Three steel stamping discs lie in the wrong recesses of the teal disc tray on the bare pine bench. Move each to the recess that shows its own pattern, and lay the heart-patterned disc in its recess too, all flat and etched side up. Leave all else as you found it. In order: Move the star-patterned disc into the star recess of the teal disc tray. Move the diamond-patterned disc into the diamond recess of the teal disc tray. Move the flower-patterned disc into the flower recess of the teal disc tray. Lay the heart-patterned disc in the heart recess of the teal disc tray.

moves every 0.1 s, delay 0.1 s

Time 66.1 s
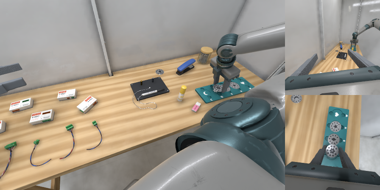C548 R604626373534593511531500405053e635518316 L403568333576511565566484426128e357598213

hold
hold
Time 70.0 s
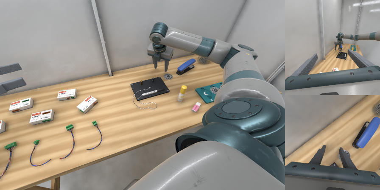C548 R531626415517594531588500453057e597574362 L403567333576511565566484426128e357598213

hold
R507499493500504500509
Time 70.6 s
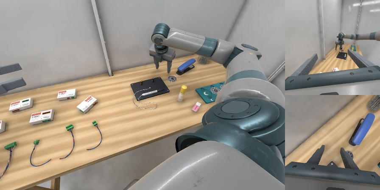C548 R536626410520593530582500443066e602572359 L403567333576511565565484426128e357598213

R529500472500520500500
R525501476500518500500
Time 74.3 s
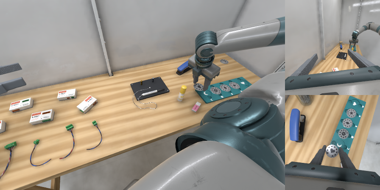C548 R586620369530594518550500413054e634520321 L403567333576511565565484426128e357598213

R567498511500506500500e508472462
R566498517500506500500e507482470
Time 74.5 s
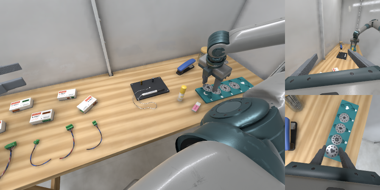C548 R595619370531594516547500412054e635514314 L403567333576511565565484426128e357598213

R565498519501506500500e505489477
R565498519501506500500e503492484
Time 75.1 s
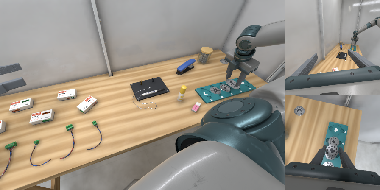C548 R629620381532594512537500407054e637512306 L403568333576511565566484426128e357598213

R555510517501505499500
R543514513501504499500
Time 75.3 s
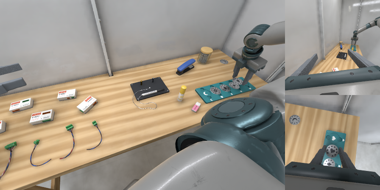C548 R640622384532594511534500406054e637513307 L403568333576511565566484426128e357598213

R527513508
R513508503
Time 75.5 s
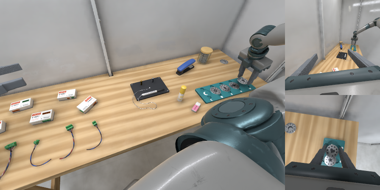C548 R648624386533594511531500405054e638516308 L403568333576511565566484426128e357598213

hold
hold
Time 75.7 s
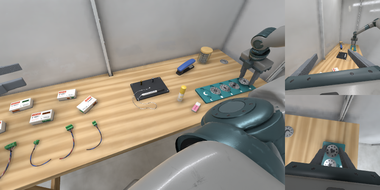C548 R650626387533594511531500405054e638516309 L403568333576511565566484426128e357598213

R500499499500501500500
R500499499
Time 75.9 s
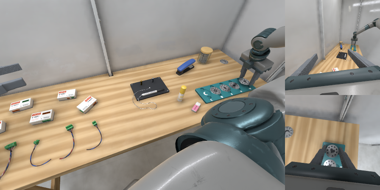C548 R650626387533594511531500405054e638516309 L403568333576511565566484426128e357598213

hold
R499501499
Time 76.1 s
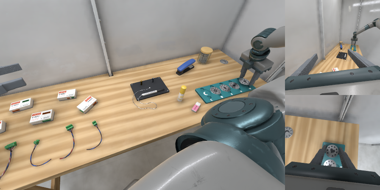C548 R650626387533594510530500405054e638516309 L403568333576511565566484426128e357598213

R498504499
R498507499
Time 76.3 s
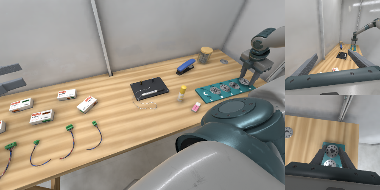C548 R650626387533594510530500405054e638516309 L403568333576511565566484426128e357598213

R499508499
R500506499
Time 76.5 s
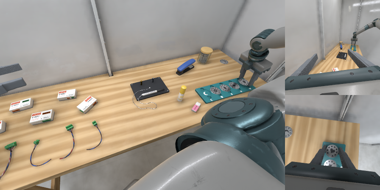C548 R650628387533594510530500405054e638517310 L403568333576511565566484426128e357598213

hold
hold
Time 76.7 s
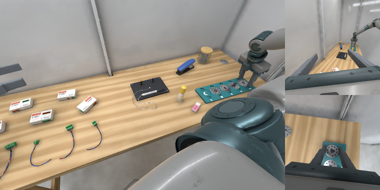C548 R650629387533594510530500405054e638517310 L403568333576511565566484426128e357598213

hold
R500499499500500500510
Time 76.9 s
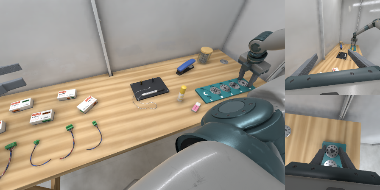C548 R650629387533594511530500405054e638517311 L403568333576511565566484426128e357598213

R500499499500500500504
R500496499
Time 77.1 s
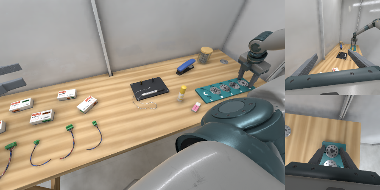C548 R650629387533594510530500405058e638517311 L403568333576511565566484426128e357598213

R500491498
R498480497
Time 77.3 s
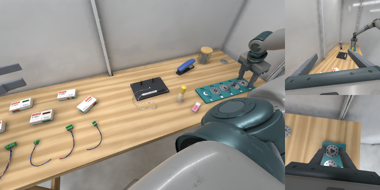C548 R650628387533594510530500405058e637517310 L403568333576511565566484426128e357598213

R496467494
R490458488
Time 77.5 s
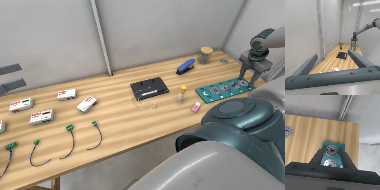C548 R649622386533594511530500405058e637515308 L403568333576511565566484426128e357598213

R483452480e499476472
R475454472
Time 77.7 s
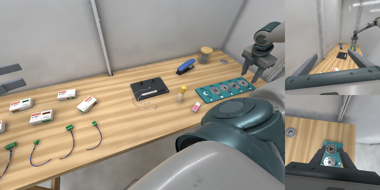C548 R645613383533594511530500405058e637510303 L403568333576511565566484426128e357598213

R471457466
R472465466
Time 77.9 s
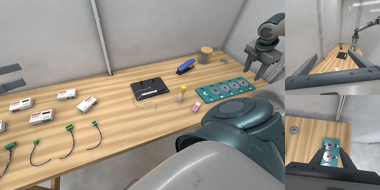C548 R640606377534593511531500405058e637505297 L403567333576511565565484426128e357598213

R476473470
R483483479
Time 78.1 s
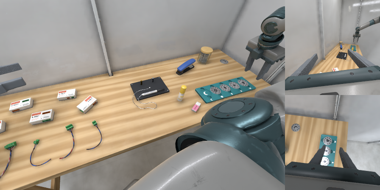C548 R636601372534593511531500405058e636501293 L403567333576511565565484426128e357598214

R491491489
hold
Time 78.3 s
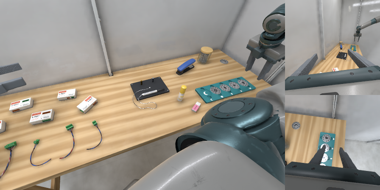C548 R635600371534594511530500405058e635499291 L403567333576511565565484426128e357598214

R499499498
hold
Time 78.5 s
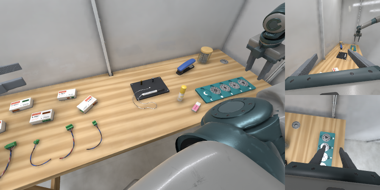C548 R635600370533594511530500405058e635499290 L403567333576511565566484426128e357598213

hold
hold
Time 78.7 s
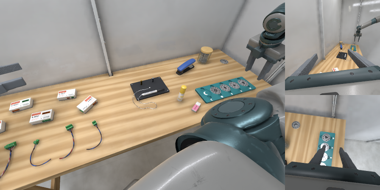C548 R635600370533594510530500405058e635499291 L403567333576511565566484426128e357598213

hold
hold
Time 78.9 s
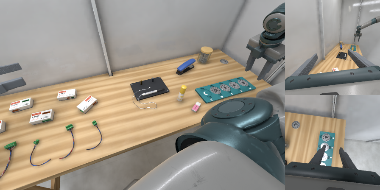C548 R635600370533594510530500405058e635499291 L403567333576511565566484426128e357598213

hold
hold
